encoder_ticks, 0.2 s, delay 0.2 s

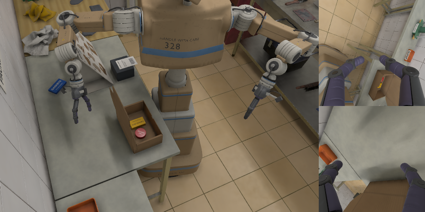R joints 118 120 -124 125 -58 -15 -72, 273 -506 130, 51 6 -86, -82 33 -47, 120, tips 0 -68 146, 0 68 147. L joints 79 59 -64 122 -73 -7 -73, 427 233 258, 42 -40 -82, 59 -57 58, 30, tips 0 23 146, 0 -23 146. Torso joints 597. Base. Camera 1036 -273 1189, -59 11 -80, 12 99 5
3389,3419,640,3471,1391,1872,1230,120,0,-68,146,0,68,147,2951,2715,1318,3440,1214,1964,1216,30,0,23,146,0,-23,146,597,0,0,2048

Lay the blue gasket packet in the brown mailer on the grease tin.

3304,3516,720,3422,1334,1888,1143,120,0,-68,146,0,68,147,2951,2714,1318,3439,1213,1964,1216,31,0,24,146,0,-23,146,597,0,0,2048
